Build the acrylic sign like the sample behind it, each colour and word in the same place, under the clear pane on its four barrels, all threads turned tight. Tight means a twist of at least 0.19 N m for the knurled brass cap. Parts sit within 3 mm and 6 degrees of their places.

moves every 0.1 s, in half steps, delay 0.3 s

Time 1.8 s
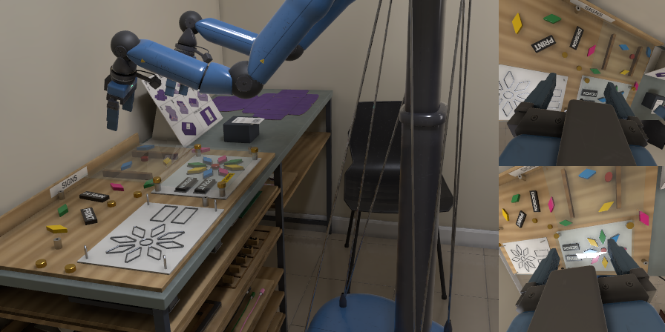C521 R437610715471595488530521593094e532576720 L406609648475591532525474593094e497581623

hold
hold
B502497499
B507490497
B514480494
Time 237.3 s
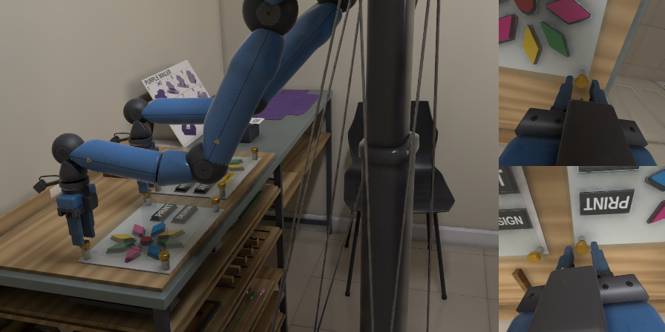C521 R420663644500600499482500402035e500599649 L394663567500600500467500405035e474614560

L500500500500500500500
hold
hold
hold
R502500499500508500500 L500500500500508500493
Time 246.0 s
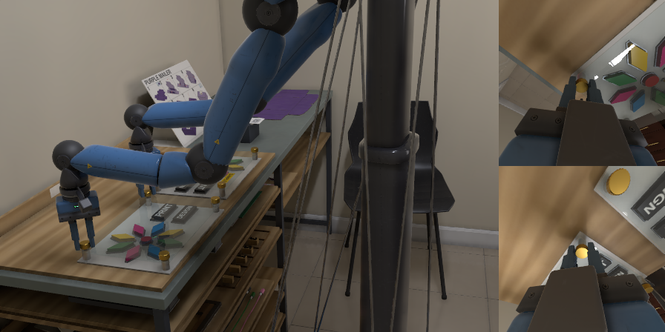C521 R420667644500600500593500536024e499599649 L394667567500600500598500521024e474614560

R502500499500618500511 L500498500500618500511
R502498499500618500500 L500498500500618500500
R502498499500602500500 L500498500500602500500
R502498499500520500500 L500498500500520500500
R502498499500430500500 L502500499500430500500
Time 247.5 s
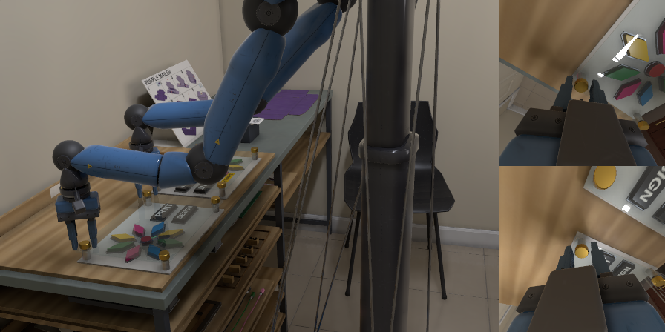C521 R420667644500600500591500542035e499599649 L394667567500600500596500527035e474614560

R500500500500382500500 L500500500500382500500
R500500500500382500500 L500498500500382500500
R502498499500382500500 L502498499500382500500
R502498499500382500500 L502498499500382500500
R500500500500382500500 L500500500500382500500
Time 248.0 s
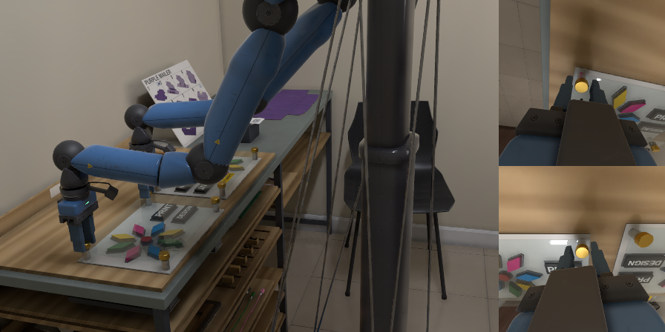C521 R420667644500600500502500600035e500599649 L394667567500600500517500598035e474614560

R500500500500382500500 L500500500500382500500
R500498500500382500500 L500500500500382500500
R500500500500382500500 L500500500500382500500
R500500500501384502500 L500498500501384502500
R500498500501382502500 L500498500501382502500
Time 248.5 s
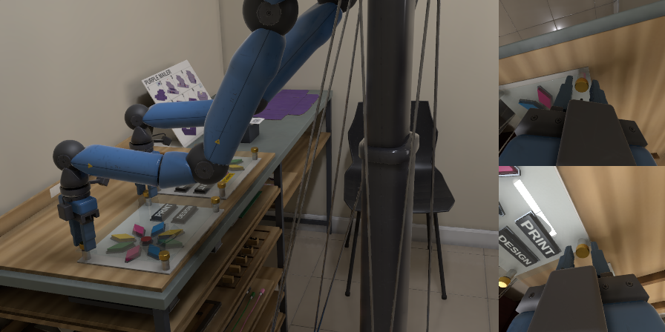C521 R420667644500600500411500545035e500599649 L394667567500600500419500558035e474614560

R502498499500382500500 L502500499500382500500
R502500499500382500484 L500500500500382500483
R501500502500382500500 L500500500500382500500
R501500502500390500500 L500498500500390500500
R500500500500432500500 L500498500500432500500
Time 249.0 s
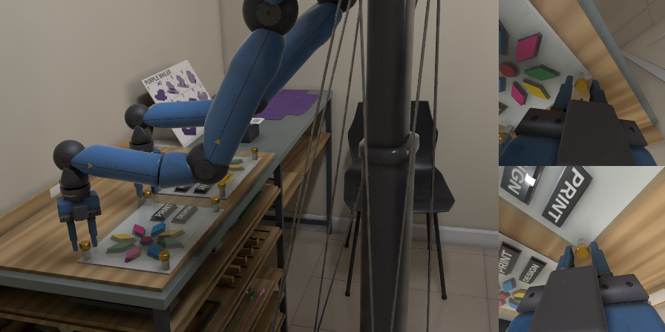C521 R420667644500600500420500439035e500599649 L394667567500600500412500453035e474614560

R500500500500476500500 L500500500500476500500
L502500499
R500500500500500500492
L502500499500500500493
hold
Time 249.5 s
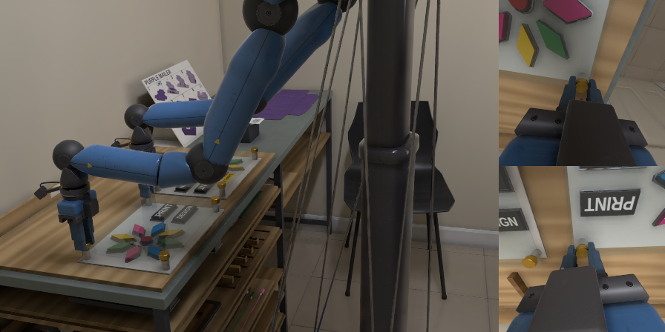C521 R420667644500600500484500401024e499599649 L394667567500600500468500405024e473614560

hold
R500500500500550500500 L500500500500550500500
R500500500500600500500 L500500500500600500500
R500500500500616500500 L500500500500618500500
R500500500500618500500 L500500500500618500500
R500500500500618500500 L500500500500618500500
R501500502500618500500 L500500500500618500500
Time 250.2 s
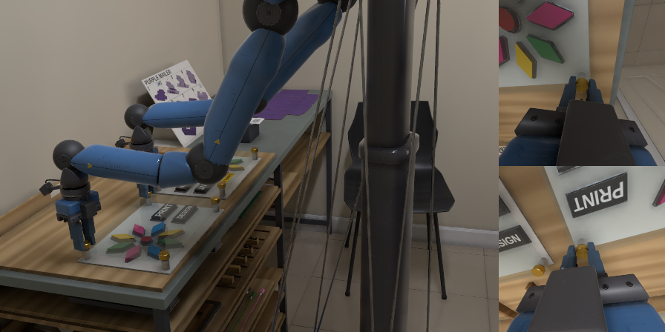C521 R420667644500600499449500414024e499599649 L394667567500600500436500423024e474614560

R501500502500618500500 L500500500500618500500
R502500501500618500500 L500500500500618500500
R502500501500618500500 L502500499500618500500
R502500501500618500500 L502500499500618500500
R502500501500618500500 L500500500500618500500
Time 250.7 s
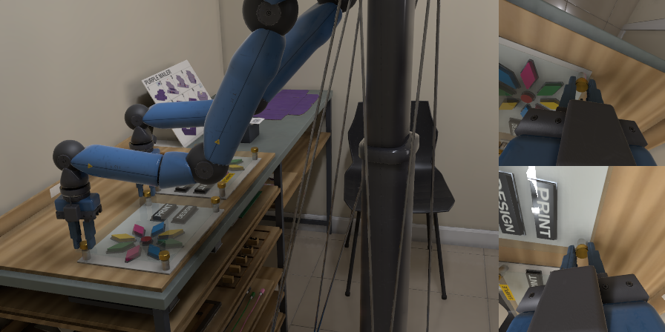C521 R420667644499600500400499508024e500599649 L394667567500600500403500524024e474614560

R502500501499618498500 L500500500500618500500
R502500501499618498500 L500500500500618500500
R504500501499618498500 L500500500500618500500
R504500501499618498500 L500500500500618500500
R504500499499618498500 L502500499500618500500
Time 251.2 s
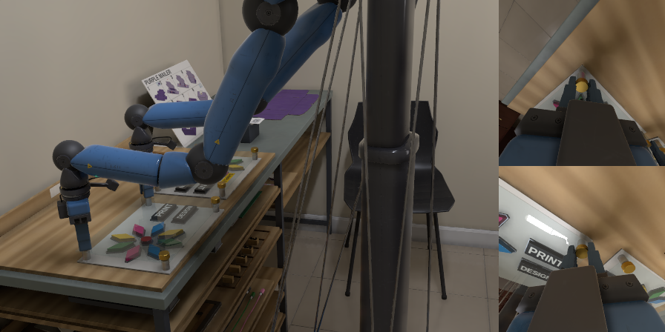C521 R420667644499600500464499593024e499599649 L394667567500600500479500598024e474614560

R504500499500618500500 L502500499500618500500
R504500499500618500500 L502500499500618500500
R504500499499618498500 L500500500500618500500
R504500499499618498500 L500500500500618500500
R504500499500618500500 L500500500500618500500
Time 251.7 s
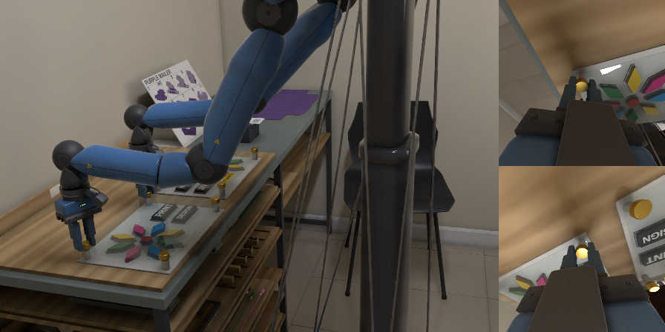C521 R420667644500600501568500573024e499599649 L394667567500600500579500561024e474614560

R502500499500618500500 L502500499500618500500
R501500498500618500500 L502500499500618500500
R501500498500618500511 L502500499500618500511
R501500498500618500500 L502500499500618500500
R502500499500602500500 L502500499500602500500
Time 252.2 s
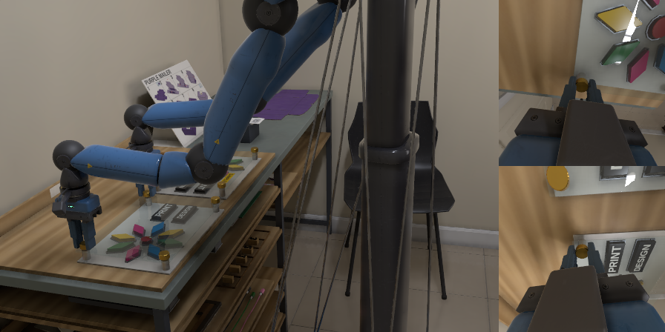C521 R420667644500600500595500470024e499599649 L394667567500600500590500456024e474614560

R502500499500520500500 L500500500500520500500
R500498500500430500500 L500498500500430500500
R500498500500390500500 L500498500500390500500
R500500500500382500500 L500500500500382500500
R500500500500382500500 L500500500500382500500
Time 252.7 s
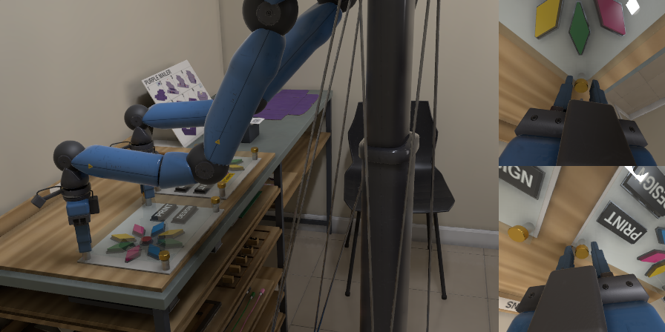C521 R420667644500600500545500411035e499599649 L394667567500600500530500405035e474614560

R500498500500382500500 L500498500500382500500
R500498500500382500500 L500498500500382500500
R500500500500382500500 L500500500500382500500
R500500500500382500500 L501500502500382500500
R500500500500382500500 L501500502500382500500
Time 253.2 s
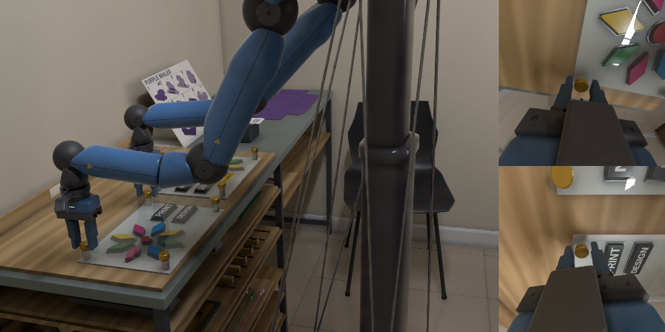C521 R420667644500600501600500498035e499599649 L394667567500600500598500482035e474614560

R500500500500382500500 L500500500500382500500
R502500499500382500500 L502500499500382500500
R502498499500382500500 L502498499500382500500
R500498500500382500500 L500498500500382500500
R500500500500382500500 L500498500500382500500
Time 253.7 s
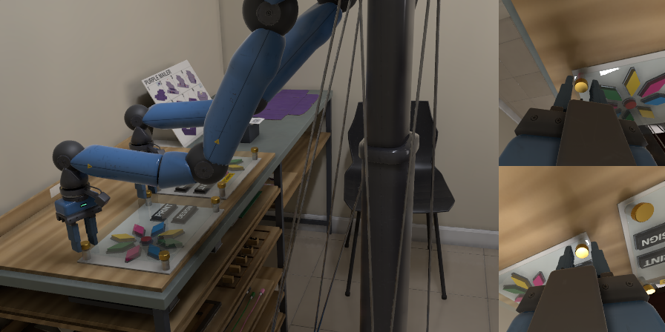C521 R420667644500600501545500589035e499599649 L394667567500600500559500581035e474614560

R500500500500382500500 L500500500500382500500
R500500500500382500500 L500500500501382502500
R500500500500382500500 L500500500501382502500
R500498500500382500500 L500500500500382500500
R500498500500382500500 L500498500500382500500
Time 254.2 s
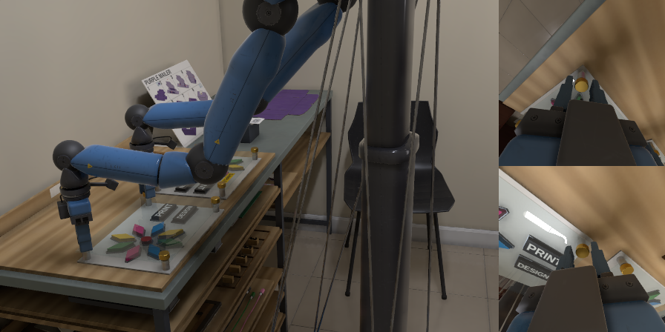C521 R420667644499600500439500579035e500600649 L394667567500600500452500588035e474614560

R500500500500382500500 L500498500500382500500
R502500501501384502500 L502500499500384500500
R502498499501384502500 L502500499500382500500
R500500500500382500483 L502498499500382500483
R500500500500382500500 L500498500500382500500
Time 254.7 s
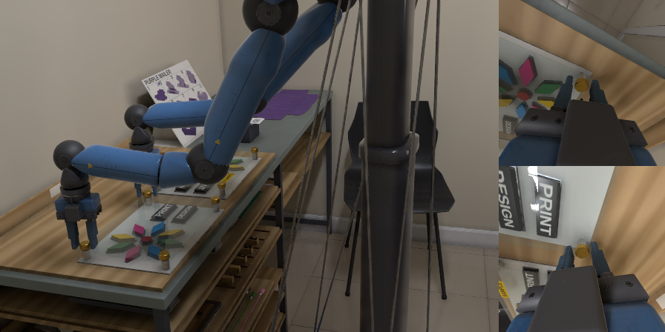C521 R420667644500600499402500479035e499599649 L394667567500600500400500495035e474614560

R500500500500390500500 L498500501500390500500
R500500500500430500500 L500500500500432500500
R500498500 L502500499500476500500
hold
L502500499500500500492
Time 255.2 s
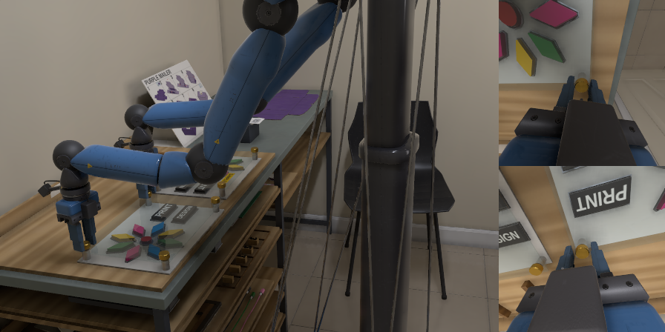C521 R420667644500600500473500404028e499599649 L394667567500600500459500409025e473614560

R500498500500500500493
R500498500500500500504
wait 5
R500496500
hold
hold
R500496500500550500500 L500500500500550500500
R500496500500600500500 L500500500500600500500
R500496500500616500500 L500500500500618500500
R500496500500618500500 L502500499500618500500
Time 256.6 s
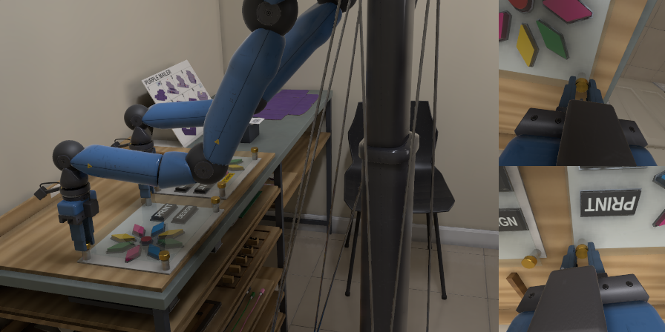C521 R420667644500600499484499401024e499599649 L394667567500600500469500405024e474614560

R500496500502618499500 L502500499500618500500
R502496499502618499500 L502500499500618500500
R502496499500618500500 L500500500500618500500
R502496499500618500500 L500500500500618500500
R502496499500618500500 L500500500500618500500
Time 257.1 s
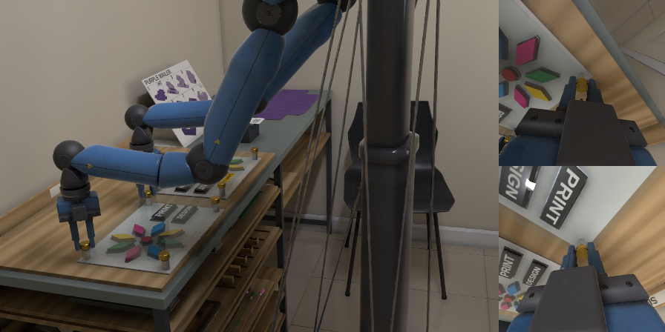C521 R420667644500600500407500464024e500599649 L394667567500600500402500479024e474614560

R502496499500618500500 L500500500500618500500
R502496499500618500500 L500500500500618500500
R502496499500618500500 L500500500500618500500
R502496499500618500500 L500500500500618500500
R504496499500618500500 L500500500500618500500
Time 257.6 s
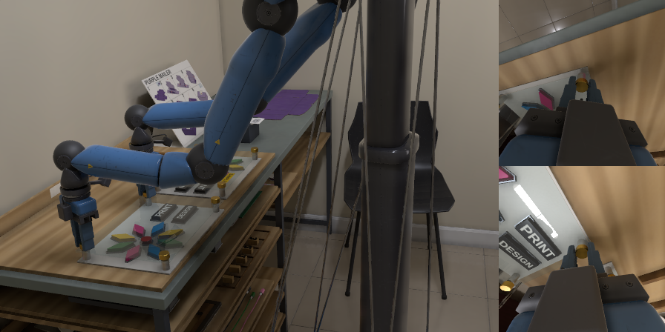C521 R420667644499600500427499568024e500599649 L394667567500600500439500579024e474614560

R504496499500618500500 L500500500500618500500
R504496499499618498500 L502500499500618500500
R504496499499618498500 L502500499500618500500
R504496499500618500500 L500498500500618500500
R504496499500618500500 L500498500500618500500
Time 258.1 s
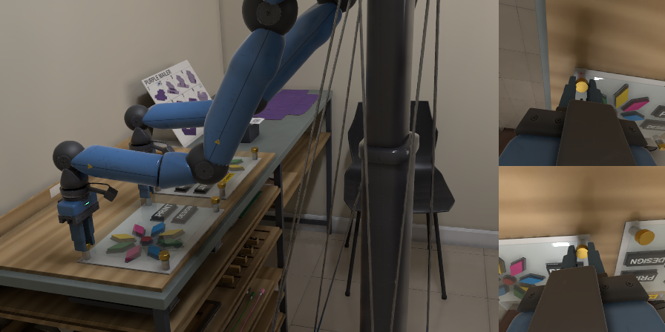C521 R420667644499600501530499595024e500599649 L394667567500600500544500590024e474614560

R504496499500618500500 L500498500500618500500
R503496497500618500500 L502498499500618500500
R501496498500618500500 L502498499500618500500
R501496498500618500500 L502498499500618500500
R501496498500618500511 L502498499500618500511
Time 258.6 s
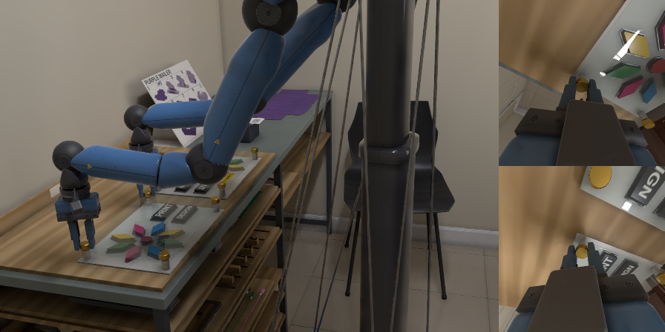C521 R420667644500600501599500514024e499599649 L394667567500600500600500499024e474614560

R501496498500618500500 L500498500500618500500
R501496498500602500500 L500498500500602500500
R501496498500520500500 L502498499500520500500
R502498499500430500500 L502500499500430500500
R502500501500388500500 L500500500500390500500
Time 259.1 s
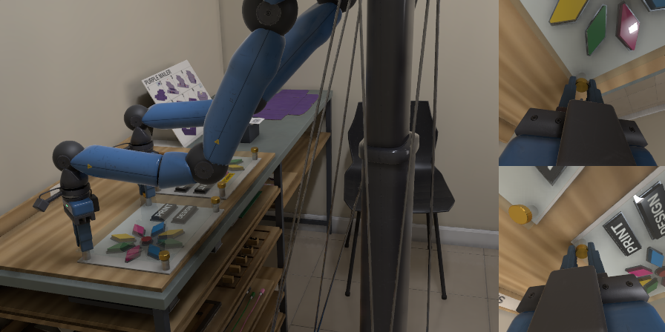C521 R420667644501600500556500417024e499599649 L394667567500600500543500410025e474614560

R501500502500382500500 L500500500500382500500
R500500500500382500500 L500500500500382500500
R500500500500382500500 L502500499500382500500
R502500499500382500500 L502498499500382500500
R502500499500382500500 L500498500500382500500
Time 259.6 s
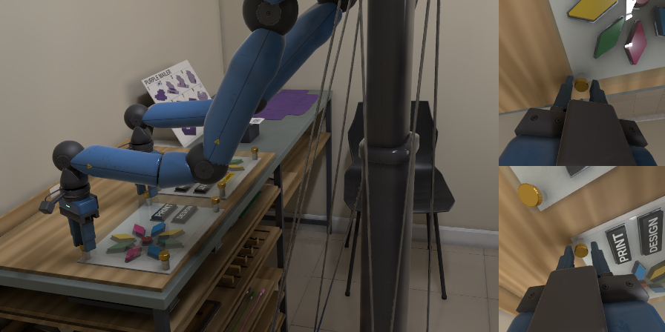C521 R420667644500600500589500455035e499599649 L394667567500600500581500441035e474614560

R500500500500382500500 L501498502500382500500
R500498500500382500500 L501500502500382500500
R500498500500382500500 L500500500500382500500
R500500500500382500500 L500500500500382500500
R500500500500382500500 L500498500500382500500
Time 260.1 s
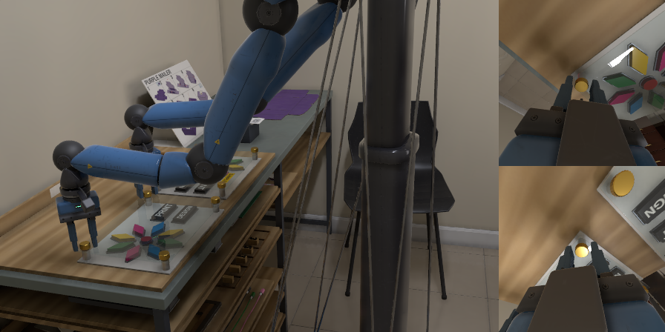C521 R420667644500600501579500561035e499599649 L394667567500600500588500548035e474614560

R500500500500382500500 L500498500500382500500
R500500500500382500500 L500498500500382500500
R501498502500382500500 L500500500500382500500
R500498500500382500500 L500500500500382500500
R502500499500382500500 L500500500501382502500
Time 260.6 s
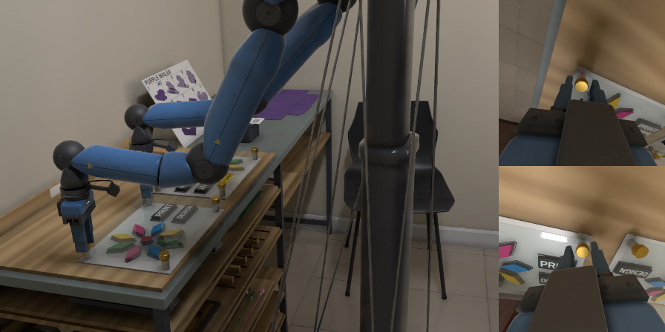C521 R420667644500600500480500598035e500599649 L394667567500600500495500600035e474614560

R502500499500382500500 L502500499501382502500
R500500500500382500500 L502498499500382500500
R500498500500382500500 L500498500500382500500
R500498500501382502500 L500500500500382500500
R500500500501382502500 L500500500500382500500
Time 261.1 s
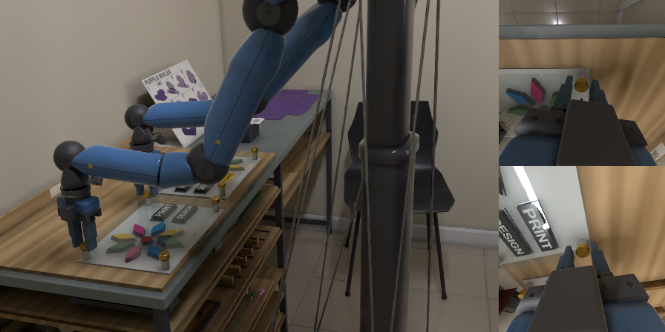C521 R420667644500600500403500524035e500599649 L394667567499600500408499539035e474614560

R502500499500382500483 L500498500500382500483
R502498499500382500500 L502498499500382500500
R500498500500390500500 L502500499500390500500
R500500500500432500500 L500500500501432502500
L500500500500476500500
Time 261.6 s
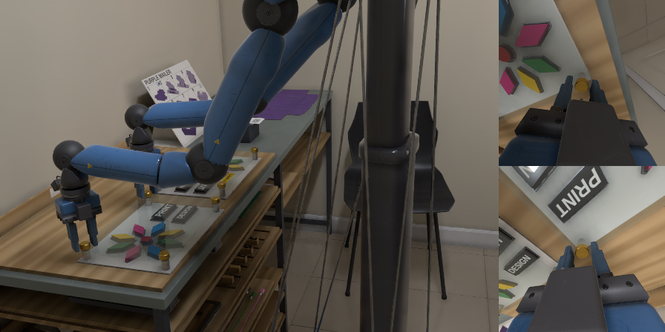C521 R420667644500600500436500423035e500599649 L394667567500600499425500434035e474614560

L500500500500496500492
R500500500500500500492
hold
hold
hold
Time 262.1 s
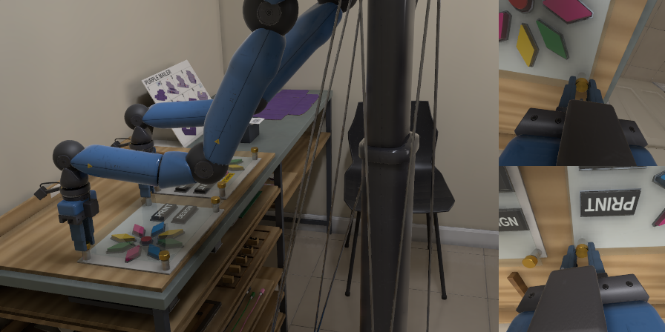C521 R420667644500600500483500401024e499599649 L394667567500600500469500405024e474614560

hold
R500502500
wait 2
R500502500500546500500 L500500500500548500500
R500502500500594500500 L500500500500594500500
R500502500500610500500 L500500500500608500500
R500502500500612500500 L500500500500610500500
R500502500500612500500 L500500500500612500500
R500502500500612500500 L500500500500612500500
R500502500500612500500 L500500500500610500500
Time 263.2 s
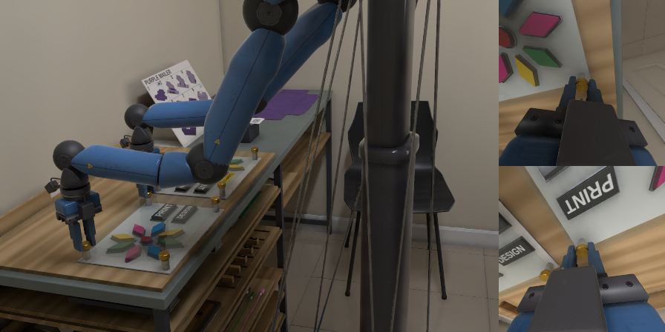C521 R420667644500600500435500424024e499599649 L394667567500600500423500436024e474614560

R501502502500612500500 L500500500500610500500
R501502502500612500500 L500500500500612500500
R502502501500610500500 L500500500500612500500
R502502501500610500500 L500500500500612500500
R502502501500610500500 L500500500500610500500
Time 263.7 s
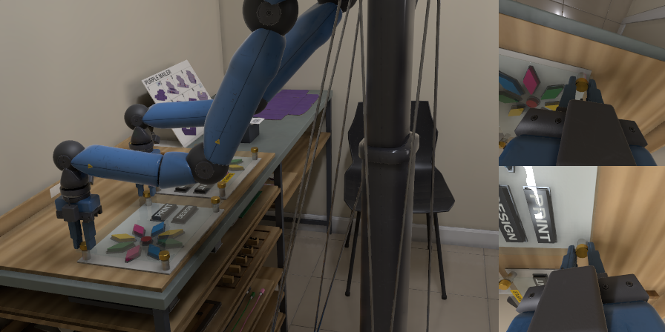C521 R420667643500600500402500520024e499599649 L394667567500600500406500535024e474614560

R502502501500612500500 L500500500500610500500
R504502501499612498500 L500500500500610500500
R504502499499610498500 L502500499500612500500
R504502499499610498500 L502500499500612500500
R504502499499612498500 L502500499500610500500
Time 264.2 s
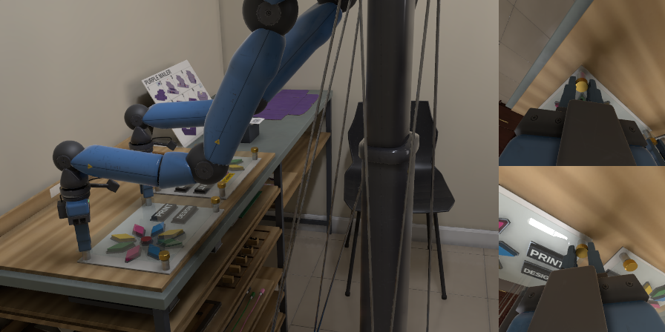C521 R420667644499600500469500595024e499599649 L394667567500600500485500599024e474614560

R502502499500612500500 L500500500500610500500
R502502499500612500500 L500500500500612500500
R502502499500612500500 L501500502500612500500
R500500500500614500500 L501500502500614500500
R501500502499612498500 L500500500500614500500
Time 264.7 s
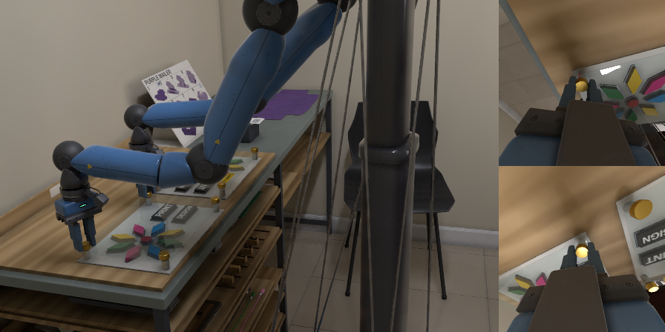C521 R420667644500600500567500574024e499599649 L394667567500600500578500563024e474614560

R502500501499612498500 L502500499500612500500
R502500499500614500500 L502500499500612500500
R502500499500612500500 L502500499500612500500
R502500499500606500500 L502498499500604500500
R502500499500564500500 L500498500500566500500
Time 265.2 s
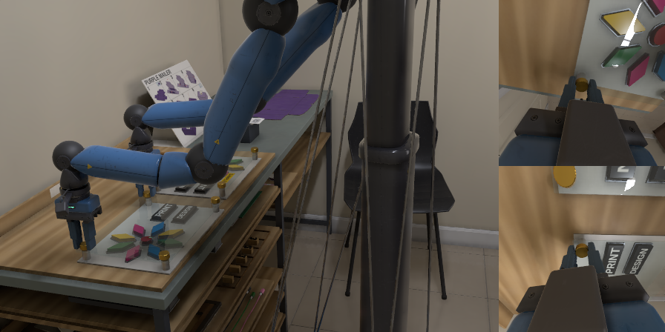C521 R420667644501600500598499478024e499599649 L394667567500600500593500463025e474614560

R502500499499524498500 L500498500500524500500
hold
R502500499500502500500
L500498500500502500504
hold
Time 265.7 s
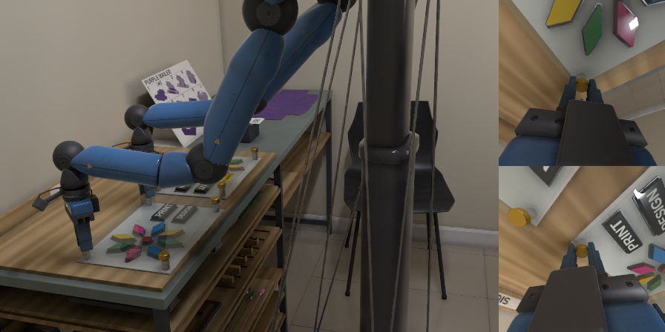C521 R420667644500600500560500420024e499599649 L394667567500600500547500412024e474614560

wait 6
R501500498500520500500 L502498499500520500500
R501500498500536500500 L502498499500536500500
R502500499500528500500 L502498499500528500500
hold
hold
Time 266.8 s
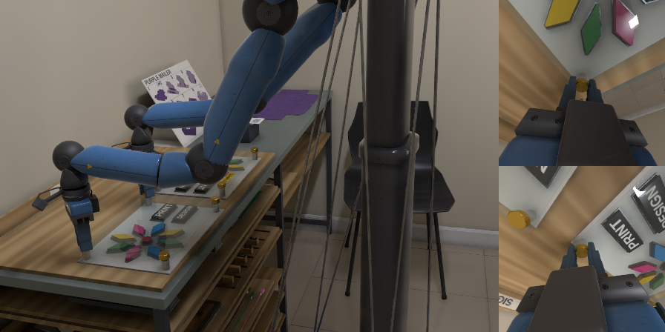C521 R420667644500600500555500417024e499599649 L394667567500600500541500409024e474614560

R502498499499520498500 L500498500500520500500
R502498499499536498500 L500498500500536500500
R501498498500526500500 L500498500500528500500
hold
L502498499
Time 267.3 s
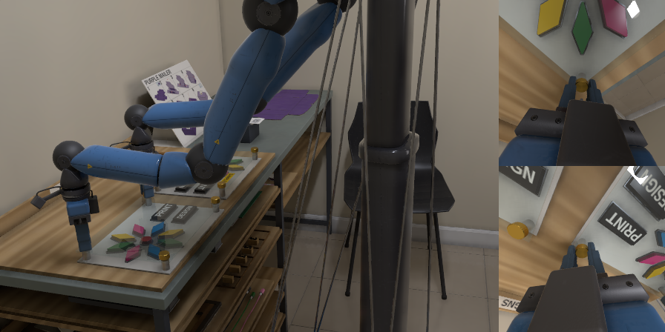C521 R420667644500600500540500408024e499599649 L394667567500600500525500403025e474614560

R499498498500502500504
hold
hold
R500498500500500500511 L502498499500500500511
hold
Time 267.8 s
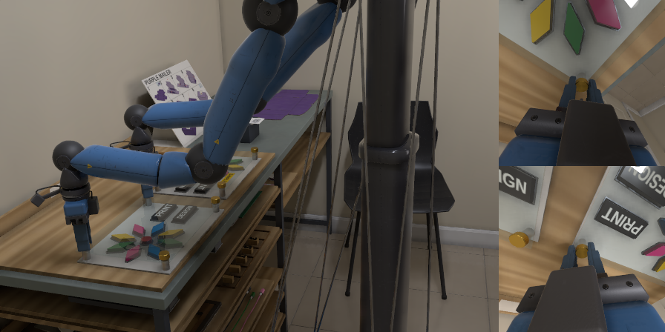C521 R420667644501600500529500404023e499599649 L394667567500600500513500401024e474614560

R502500499
hold
hold
R500498500
hold
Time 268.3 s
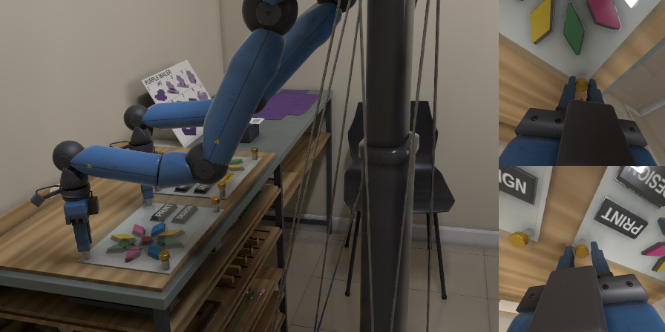C521 R420667644501600500529500404034e499599649 L394667567500600500513500401033e474614560

hold
hold
R500500500498452501500 L500500500500452500500
R500500500498404501500 L500498500500404500500
R500498500500388500500 L500498500500388500500
R500498500501386502500 L500500500500386500500
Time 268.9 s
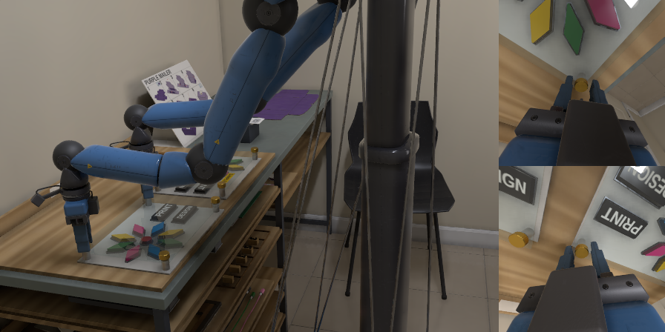C521 R420667644501600500534500406034e499599649 L394667567500600500518500402035e474614560

R500500500500386500500 L500500500500384500500
R502500499500386500500 L502500499500384500500
R502498499500384500500 L502500499500386500500
R502500499500384500500 L500498500500386500500
R500500500500386500500 L500498500500384500500
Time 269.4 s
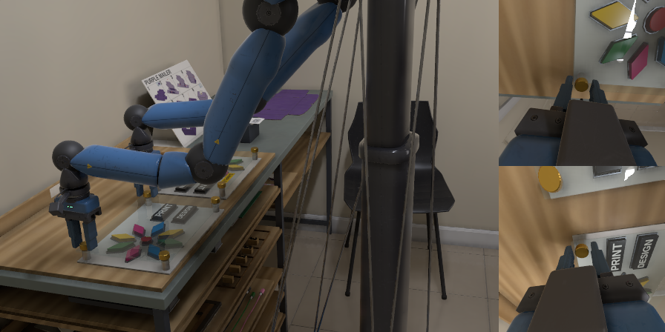C521 R420667644501600500599499484034e499599649 L394667567500600500595500469035e473614560

R500500500500386500500 L500498500500384500500
R500498500500386500500 L500500500500386500500
R500498500500386500500 L501500502500386500500
R500500500500386500500 L501500502500386500500
R500500500500384500484 L500498500500386500483
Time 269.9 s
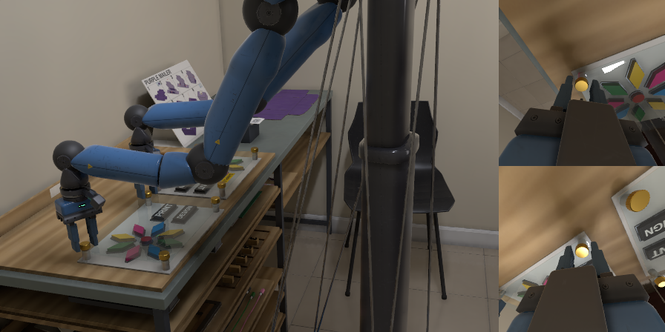C521 R420667644500600501560499580034e499599649 L394667567500600500571500570035e474614560

R500500500500384500500 L500498500500386500500
R500500500500394500500 L500500500500394500500
R502500501500434500500 L500500500500434500500
R502498499 L500498500500476500500
hold
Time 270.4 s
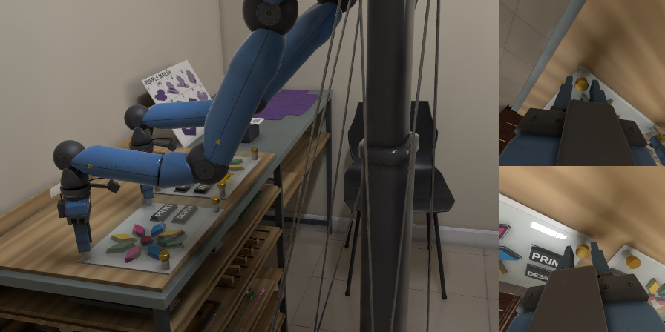C521 R420667644500600500457499590030e499599649 L394667567500600500472500596035e474614560

R502498499500500500492
L500498500500500500493
L500498500500500500504
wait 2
R502498499500550500500 L502498499500550500500
R502498499500600500500 L502498499500600500500
R499498498500616500500 L502498499500618500500
R499500498500618500500 L500498500500618500490
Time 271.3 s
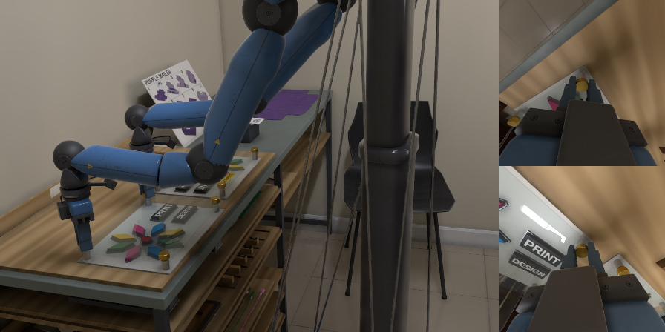C521 R420667644500600500444499583024e500600649 L394667567500600500458500591024e474614560

R502500499500620500500 L500500500500618500500
R502500499500620500500 L500500500500620500500
R500498500500620500500 L502500499500620500500
R500498500500620500500 L502500499500620500500
R500498500500620500500 L502500499500620500500
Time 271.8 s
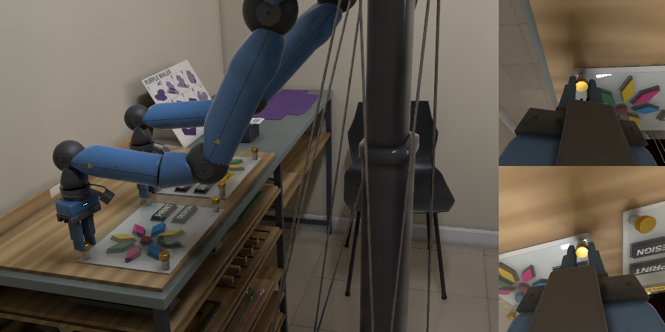C521 R420667644500600500548500588025e499599649 L394667567500600500562500579025e474614560

R500500500500620500500 L501498502500620500500
R501500502500618500500 L502498501499620498500
R502500501500620500500 L502498499500618500500
R502498499500620500500 L502500499500620500500
R502498499499612498500 L502500499500612500500
